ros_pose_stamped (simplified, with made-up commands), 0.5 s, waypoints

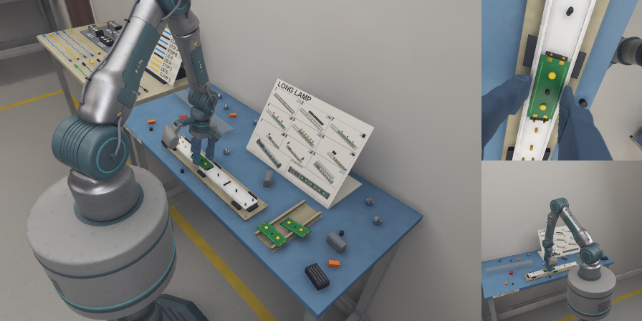R 407 136 41, -18 1 -98, -98 6 18, 45. Base. Camera -147 -682 853, 53 56 -64, 73 -68 1
pose: {position: {x: 0.4072, y: 0.1365, z: 0.0405}, orientation: {x: 0.684, y: -0.724, z: -0.065, w: 0.061}}
gripper: {position: 0.0447}
base: {forward: 0.0000, left: 0.0000, turn_left: 0.000}

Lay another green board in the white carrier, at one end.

pose: {position: {x: 0.4054, y: 0.1370, z: 0.0677}, orientation: {x: 0.683, y: -0.725, z: -0.065, w: 0.062}}
